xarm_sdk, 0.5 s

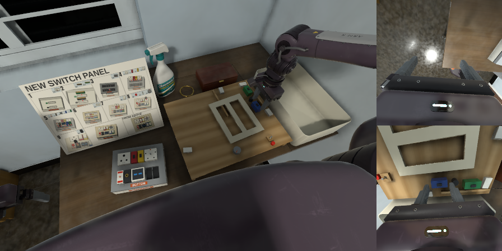R 443 -464 101, 0 0 -100, 100 2 0, 51. L 332 420 127, 0 0 -100, 0 -100 0, 110. Base. Head -20 60. Camera 117 -23 697, 47 -17 -87, -34 -94 0
right.set_servo_cartesian([442.7, -464.2, 100.7, 179.9, 0.0, 91.4])
right.set_gripper_position(393)
left.set_servo_cartesian([332.3, 420.3, 127.1, 180.0, 0.1, 0.0])
left.set_gripper_position(850)
base.move(0.0, 0.0, 0.0)
head.move(-20.0, 60.1)

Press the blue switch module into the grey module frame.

right.set_servo_cartesian([442.9, -462.2, 101.3, 179.8, 0.1, 91.4])
left.set_servo_cartesian([332.1, 420.4, 127.1, 180.0, 0.1, 0.0])
base.move(0.1, 0.0, 0.0)
